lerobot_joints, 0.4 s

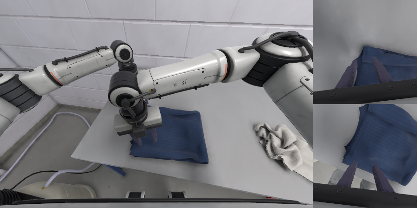R joints 98 2 -97 105 -82 88 91, 317 35 889, 0 -11 -99, 19 -98 11, 50. L joints 83 25 -80 84 87 -89 -110, 516 80 889, 0 -14 -99, 22 -96 14, 50. Torso joints 320. Base. Head 0 48. Camera 149 0 1288, 67 0 -74, 0 -100 0
{"right_j1.pos": 98.4, "right_j2.pos": 1.7, "right_j3.pos": -96.8, "right_j4.pos": 104.6, "right_j5.pos": -82.4, "right_j6.pos": 88.0, "right_j7.pos": 90.9, "right_grip.pos": 39, "left_j1.pos": 83.2, "left_j2.pos": 25.5, "left_j3.pos": -80.0, "left_j4.pos": 83.7, "left_j5.pos": 87.4, "left_j6.pos": -89.3, "left_j7.pos": -109.7, "left_grip.pos": 39, "t1.pos": 320.4, "forward.pos": 0.0, "left.pos": 0.0, "turn_left.pos": 0.0, "pan.pos": -0.1, "tilt.pos": 48.1}

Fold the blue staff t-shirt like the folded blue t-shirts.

{"right_j1.pos": 96.0, "right_j2.pos": -6.8, "right_j3.pos": -99.4, "right_j4.pos": 95.5, "right_j5.pos": -83.0, "right_j6.pos": 87.2, "right_j7.pos": 101.8, "right_grip.pos": 39, "left_j1.pos": 80.5, "left_j2.pos": 25.5, "left_j3.pos": -80.9, "left_j4.pos": 82.3, "left_j5.pos": 87.5, "left_j6.pos": -85.2, "left_j7.pos": -124.6, "left_grip.pos": 39, "t1.pos": 320.3, "forward.pos": 0.0, "left.pos": -0.1, "turn_left.pos": 0.0, "pan.pos": -0.1, "tilt.pos": 48.1}
